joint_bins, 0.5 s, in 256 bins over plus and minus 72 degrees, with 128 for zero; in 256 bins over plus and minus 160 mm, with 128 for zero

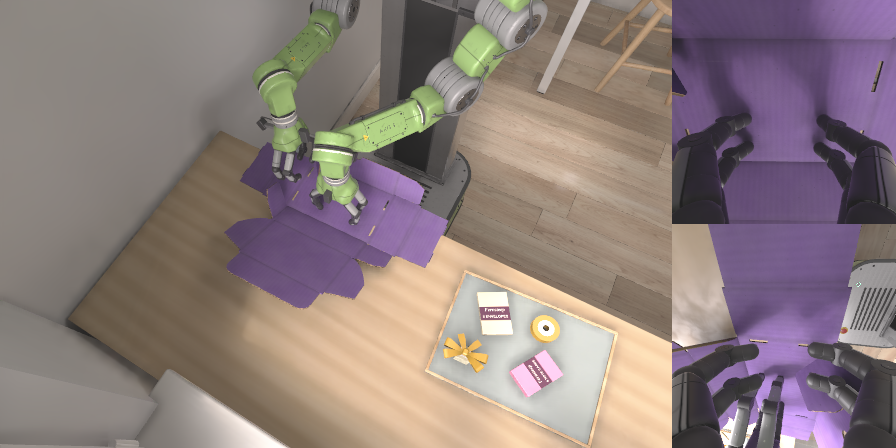R joints -5 -33 44 95 155 113 -33, 402 -117 48, 19 22 -96, -98 -2 -19, 47, tips 18 -32 130, 18 31 130, -18 32 130, -18 -32 130. L joints -27 -7 36 72 44 -125 -19, 435 14 17, 1 -1 -100, -1 100 -1, 72, tips 18 44 147, 18 -44 147, -18 -44 146, -18 44 146. Torso joints 719. Base. Camera 878 337 1055, -35 -27 -90, -50 86 -6

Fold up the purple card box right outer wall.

131 110 125 147 107 114 141 96 128 128 128 128 128 128 128 128 128 128 128 128 128 128 128 128 128 128 128 145 128 128 128 128 129 128 128 128 128 128 128 128 128 128 128 128
